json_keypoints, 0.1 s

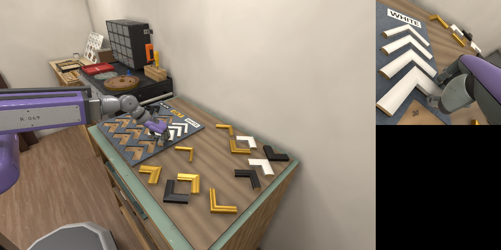R 639 -108 48, 1 0 -100, 82 -58 1, 21, tips 18 31 124, 21 68 123, 4 66 125, -8 31 79, -18 32 71. Base. Camera 327 -711 590, 51 65 -57, 79 -61 1
{"arm": {"points": [637.6, -108.0, 168.4, 622.1, -95.8, 48.2, 655.4, -119.3, 48.5], "thumb": [17.7, 31.3, 123.7], "index": [20.7, 68.0, 123.3], "middle": [3.5, 66.0, 125.0], "ring": [-8.3, 31.5, 78.6], "little": [-18.3, 32.0, 70.6]}, "base": [0.0, 0.0, 0.000]}

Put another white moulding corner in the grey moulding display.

{"arm": {"points": [638.1, -107.6, 162.7, 628.9, -99.7, 42.6, 649.9, -114.5, 42.8], "thumb": [17.9, 49.4, 117.6], "index": [20.5, 60.9, 122.1], "middle": [3.8, 56.9, 121.9], "ring": [-8.3, 31.4, 78.3], "little": [-18.0, 32.1, 70.9]}}
